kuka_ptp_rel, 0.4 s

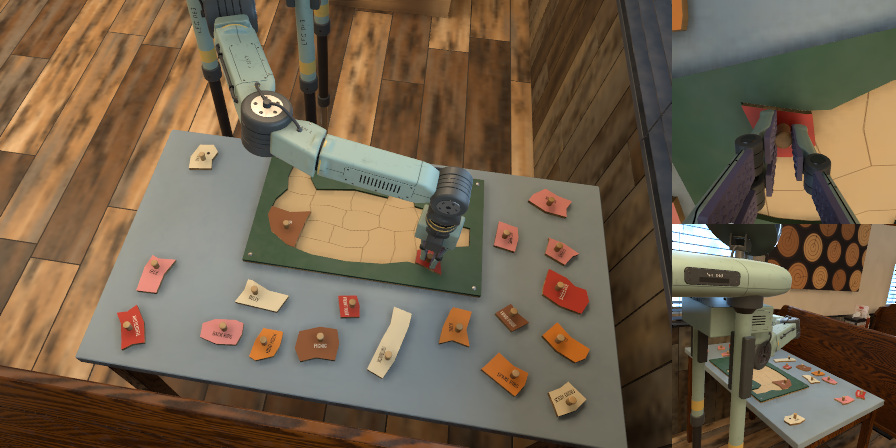R joints -20 93 -98 64 -83 84 -83, 624 510 42, 0 0 -100, -22 -98 0, 12. Torso joints 606. Base. Camera 1187 388 1069, -51 -8 -86, -16 99 0

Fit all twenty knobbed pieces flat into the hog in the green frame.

PTP_REL {A1 -0.21, A2 -0.28, A3 -0.14, A4 -0.32, A5 -0.14, A6 -0.21, A7 -0.10}
GRIP(7.3)
